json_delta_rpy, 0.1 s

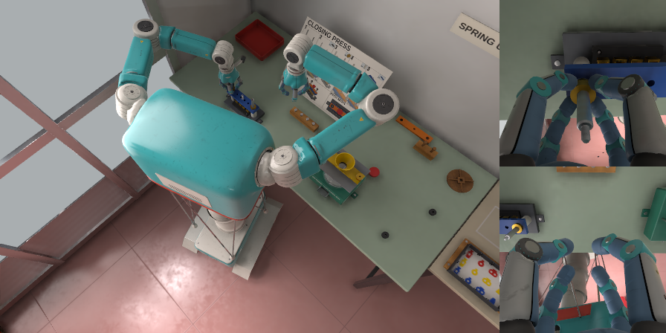R 364 -170 291, 0 0 -100, -90 -44 0, 30, tips 0 -21 123, 21 0 123, 0 22 123, -21 0 123. L 414 129 98, 3 -5 -100, 43 -90 5, 21, tips 0 17 123, 17 0 124, 0 -17 123, -17 0 124. Base. Camera -307 -391 1258, 33 22 -92, 44 -89 -6

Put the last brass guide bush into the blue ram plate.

{"left": {"position": {"x": 0.1, "y": 0.0, "z": 1.7}, "rotation": {"roll": 0.0, "pitch": 0.1, "yaw": -0.5}, "grip": 0.05, "middle": {"middle_x": 0.0, "middle_y": -1.1, "middle_z": 0.2}}}
